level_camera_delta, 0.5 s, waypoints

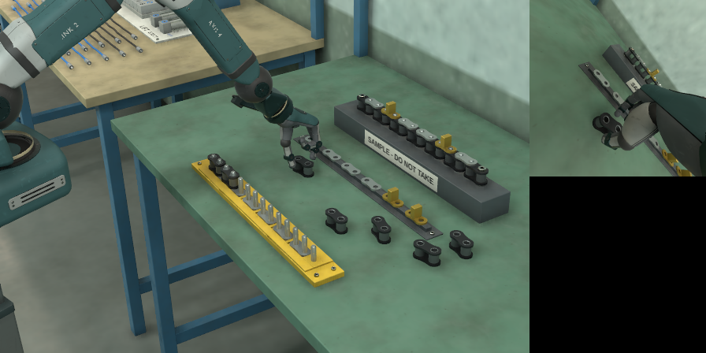R 39 915 1658, 5 100 -7, 82 0 57, 24, tips 15 19 125, 15 74 125, 7 44 74. Base. Camera 950, -2 50 87, 100 5 0

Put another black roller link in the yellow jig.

R500503500500499499486t500511500i500491500m500500500 B500500500
